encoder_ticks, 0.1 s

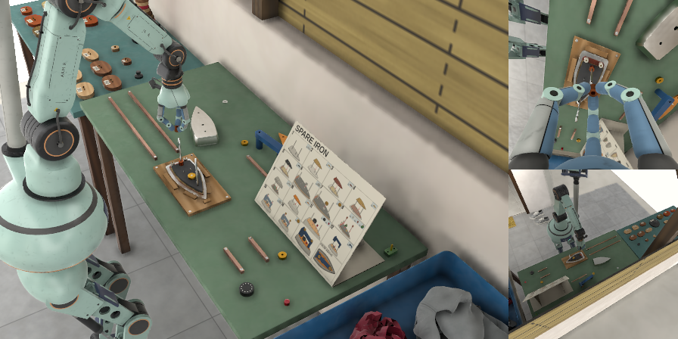R joints -7 6 127 -1 39 18, 348 46 179, 0 1 -100, 98 -17 0, 11, tips 0 -13 146, 11 6 146, -12 7 146. Torso joints 276. Base. Camera -221 -1389 1246, 39 67 -63, 86 -51 0
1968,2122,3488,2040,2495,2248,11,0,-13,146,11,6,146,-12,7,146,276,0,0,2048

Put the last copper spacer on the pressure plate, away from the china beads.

2057,2107,3488,2049,2509,2176,0,0,-9,144,5,3,144,-6,3,143,276,0,0,2048
